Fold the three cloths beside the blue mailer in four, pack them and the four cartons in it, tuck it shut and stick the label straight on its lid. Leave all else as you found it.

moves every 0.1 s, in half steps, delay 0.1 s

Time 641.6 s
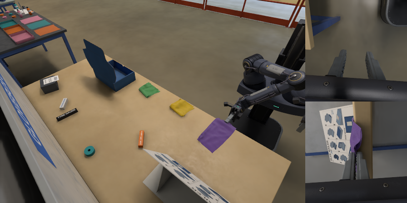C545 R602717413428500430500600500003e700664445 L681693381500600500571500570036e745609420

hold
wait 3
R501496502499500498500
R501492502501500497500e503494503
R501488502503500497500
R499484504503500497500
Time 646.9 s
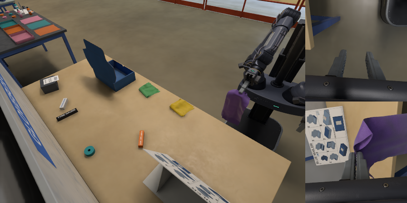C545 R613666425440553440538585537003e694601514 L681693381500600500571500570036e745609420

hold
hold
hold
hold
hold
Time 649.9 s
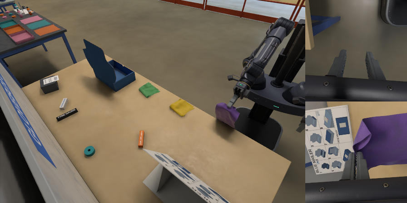C545 R591671403439553441538585537003e675605490 L681693381500600500571500570036e745609420

R479516482
R479518482
R479518482499498503500
R481520479
R481520481
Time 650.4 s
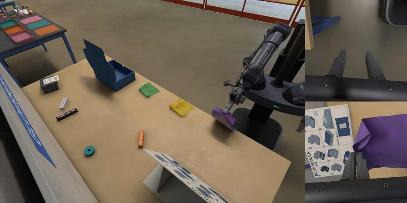C545 R585676397439552440537585537003e669609483 L681693381500600500571500570036e745609420

R481518481
R479518482498500501500
R479516482
R480518483
R482516483
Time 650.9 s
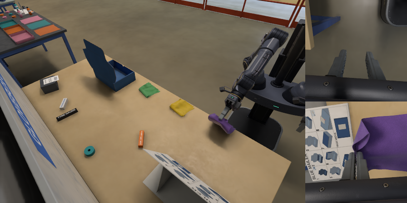C545 R579682391439551440537586536003e663614476 L681693381500600500571500570036e745609420

R482518483498500501500
R482516485
R485514486
R488510489
R491510490
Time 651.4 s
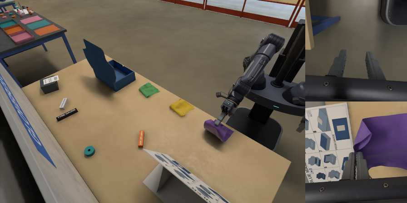C545 R574687386439551440537586535003e659619471 L681693381500600500571500570036e745609420

R491508492499500503500
R494506496
R497502499
R498500501
R498500501
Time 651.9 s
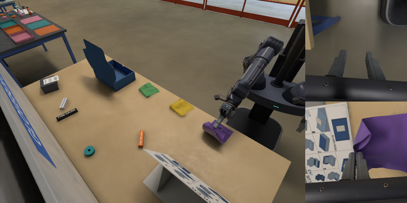C545 R572689384438550439536587535003e657622469 L681693381500600500571500570036e745609420

hold
hold
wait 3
R503496501
hold
hold
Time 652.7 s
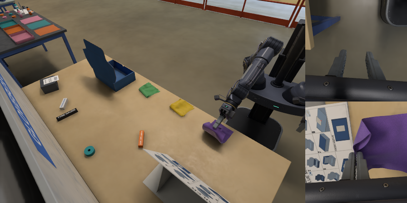C545 R572689384438550439536587535003e657622469 L681693381500600500571500570036e745609420

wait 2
R501500504
R501502504
R503506503
R504510505498500501500
R507512508499500503500
R508516510499500503500
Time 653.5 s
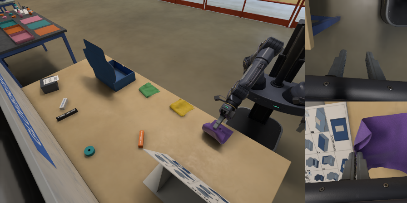C545 R572691385438549439535587534003e658622468 L681693381500600500571500570036e745609420

R511518509497500503500
R514520510497500503500
R515516514497500503500
R516514518497500503500
R517514520497500503500
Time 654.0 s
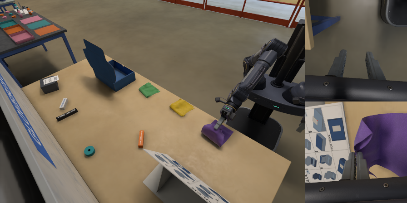C545 R576696387437546438533589532003e663623465 L681693381500600500571500570036e745609420

R519514519497500503500
R521512518497500503500
R519512521497502503500
R519512521497500503500
R519512521497500503500
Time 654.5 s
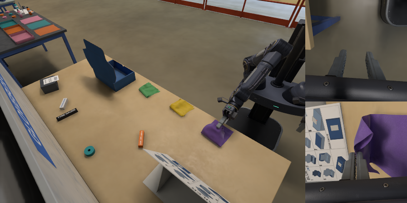C545 R580699392435542437530591530003e668624464 L681693381500600500571500570036e745609420

R519512519497500503500
R519514519497500503500e522510489
R517514520497500503500
R517514520497500503500
R517514520497500503500
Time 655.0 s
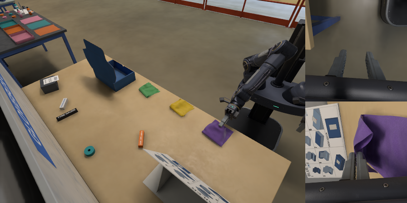C545 R586704397434538435527592527003e674626462 L681693381500600500571500570036e745609420

R519514519497500503500
R518516517497500503500
R516516518497500503500
R516516518495500504500
R516516518495500504500e518522484
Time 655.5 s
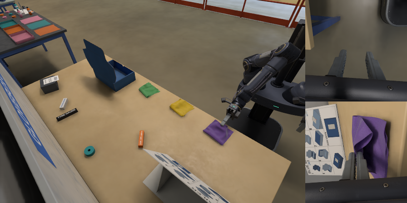C545 R591708402433534434524594524003e677628459 L681693381500600500571500570036e745609420

R513514515496500506500e518522484
R511512513e513518487
R509510510499500503500e507512489
R507508508498500501500e504510492
R504506507498500501500e502508493
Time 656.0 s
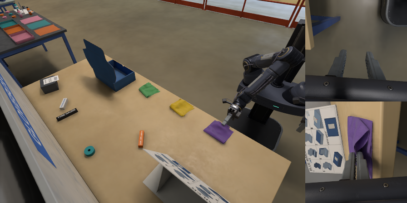C545 R594712405432530433521595522003e681633456 L681693381499600500571500570036e745609420

Re501506496
hold
hold
R504500505498502501500
R506502506498502501510
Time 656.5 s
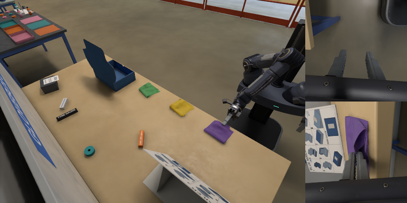C545 R595713406432529433521596520003e681633455 L681693381500600500571500570036e745609420

R506500504
R501494502500500500514
R500492500
R500494500
R498494501
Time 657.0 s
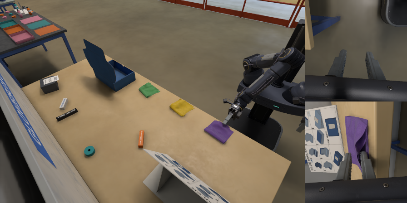C545 R595712406431529433521596520017e682633456 L681693381500600500571500570036e745609420

R498494501
hold
R503498503
R510498511
R520496523498500501503
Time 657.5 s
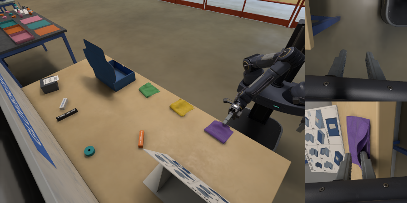C545 R596712406431529433521596520017e682632456 L681693381500600500571500570036e745609420

R535492537
R544490545501500502511e535486518
R538498538496500506500e536506501
R528508529490500509525e528532482
R528516529487500513500e530550469
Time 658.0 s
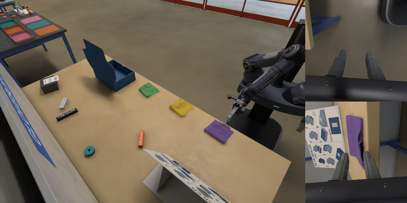C545 R605711415431525433518597518034e689630459 L681693381500600500571500570036e745609420

R530516532484500516510e529560465
R529512531486500515500e529560472
R523510526489500512500
R514504517492500507500
R504502507
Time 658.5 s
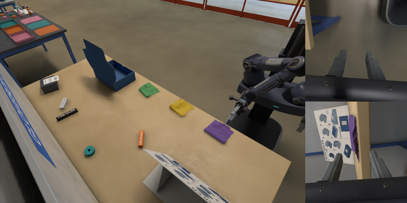C545 R612715422429509431506600507051e696644452 L681693381500600500571500570036e745609420

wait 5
R500500500
hold
hold
hold
L496498501
L490498501501498502500
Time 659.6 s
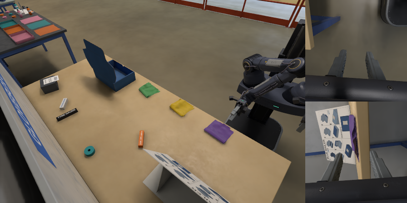C545 R612715422429508431506600506051e697646451 L681693381500600500571500570036e744609420

L482498502501496504500
L473500500501496504500
L463500502504494505500
L454498500504492507500
L445500499505490509500
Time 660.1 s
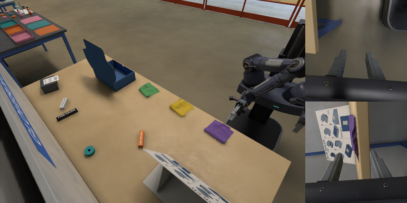C545 R612715422429508431506600506051e697646451 L674693381496600503568501574036e740611417

L435500500506488511500
L431500502504488513500
L429502502504488513500
L429502502506486513500
L428504505506486513500
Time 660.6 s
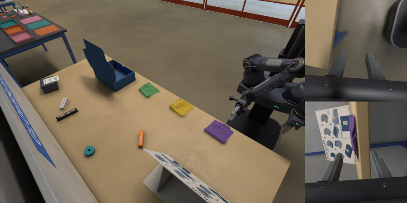C545 R612715422429508431506600506051e697646451 L655693381485599507559503581036e729616413

L430504506507488515500
L432504505507488515500
L432504505506486513500
L431506508506486513500
L434506509506486513500
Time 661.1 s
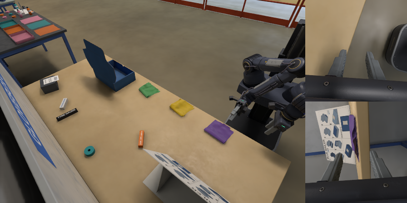C545 R612715422429508431506600506051e697646451 L638695382473596510549504587036e721621411

L435508508506486513500
L436508510504486513500
L437508512504486513500
L439506514507488515500
L439508514507488515500
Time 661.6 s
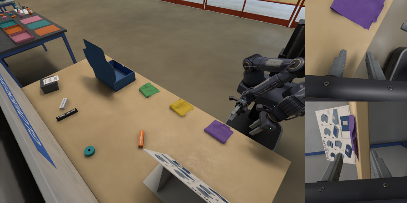C545 R612715422429508431506600506051e697646451 L620697384461591512536504593036e712628410

L441510513506486513500
L442510515506486513500
L442510517506488513500
L443510519506488513500
L442514521503492510500
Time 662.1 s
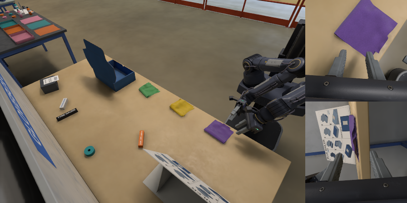C545 R612715422429508431506600506051e697646451 L603700388449585512524501597036e704635411

L439520524501496504500
L441526526
L449530523
L467528515e472544503
L482528508
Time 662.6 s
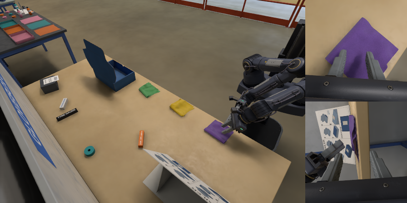C545 R612715422429508431506600506051e697646451 L586708394446583512521500598036e690649415

L492524502
L499522504
L503516501
L503510501
L501504502
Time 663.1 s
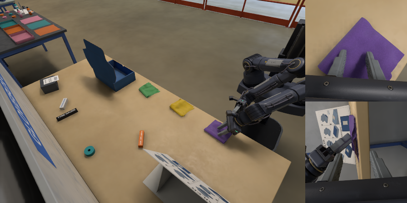C545 R612715422429508431506600505051e697646451 L585713395445583512520500598036e689651414

hold
hold
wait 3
L503498503
hold
hold
